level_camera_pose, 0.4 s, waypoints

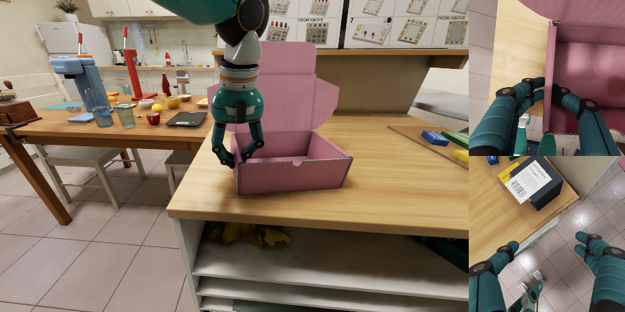R 559 68 110, 28 90 32, 77 -1 -64, 90, tips 0 -54 146, 12 53 147, -12 53 147. L 4 187 317, -2 99 13, 99 0 12, 4, tips 0 12 145, 12 -9 146, -12 -9 146. Base. Head 0 30. Camera 1065, 0 50 87, 100 0 0
R640517277528590532577499436090t500500500i500500500m500500500 L501547329498599513599500512004t500500500i500500500m500500500 B500500500 E500500

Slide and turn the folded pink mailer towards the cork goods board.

L501547329498599513599500512000t500480490i500515493m500516493 B486446555
